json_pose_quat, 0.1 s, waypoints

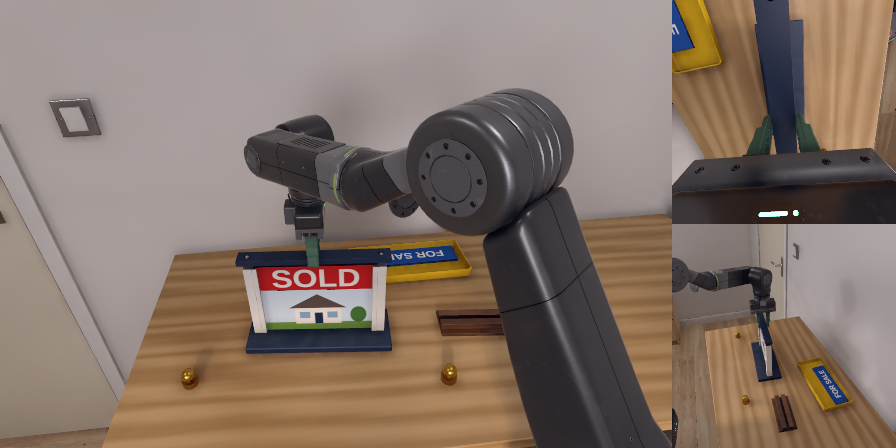R 581 329 214, 0 0 -100, -100 3 0, 29. Camera -43 293 682, 84 -1 -54, -3 -100 -3
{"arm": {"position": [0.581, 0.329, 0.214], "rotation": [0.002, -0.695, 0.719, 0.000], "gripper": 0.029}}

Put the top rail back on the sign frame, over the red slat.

{"arm": {"position": [0.581, 0.329, 0.203], "rotation": [0.000, -0.692, 0.722, -0.001], "gripper": 0.055}}
